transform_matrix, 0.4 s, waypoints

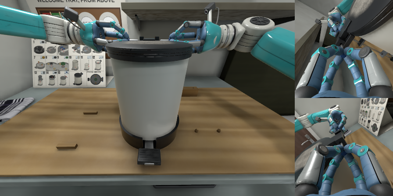R 537 -79 254, 11 99 -7, 25 -9 -96, 6, tips 0 -10 122, 10 0 123, 0 9 123, -10 0 122. L 536 68 254, -7 -99 -11, -96 9 -25, 5, tips 0 9 122, 10 0 122, 0 -10 122, -9 0 122. Base. Head 0 32. Camera 166 0 272, 85 0 -52, 0 -100 0
right matrix: 0.961 0.253 0.112 0.537 -0.091 -0.094 0.991 -0.079 0.262 -0.963 -0.067 0.254; gripper: 0.006; thumb: 0.000 -0.010 0.122; index: 0.010 0.000 0.123; middle: 0.000 0.009 0.123; ring: -0.010 0.000 0.122
left matrix: -0.259 -0.964 -0.065 0.536 -0.094 0.092 -0.991 0.068 0.961 -0.250 -0.115 0.254; gripper: 0.005; thumb: 0.000 0.009 0.122; index: 0.010 0.000 0.122; middle: 0.000 -0.010 0.122; ring: -0.009 0.000 0.122
base: 0.000 0.000 0.000
head: 0.000 0.550

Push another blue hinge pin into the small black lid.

right matrix: 0.961 0.253 0.112 0.537 -0.089 -0.101 0.991 -0.077 0.262 -0.962 -0.075 0.255; gripper: 0.000; thumb: 0.000 0.003 0.114; index: -0.013 -0.001 0.108; middle: -0.001 -0.012 0.109; ring: 0.011 -0.001 0.109
left matrix: -0.259 -0.964 -0.065 0.536 -0.093 0.092 -0.991 0.066 0.961 -0.251 -0.113 0.254; gripper: 0.000; thumb: -0.001 -0.009 0.110; index: -0.018 0.003 0.100; middle: -0.002 0.018 0.100; ring: 0.020 0.003 0.099
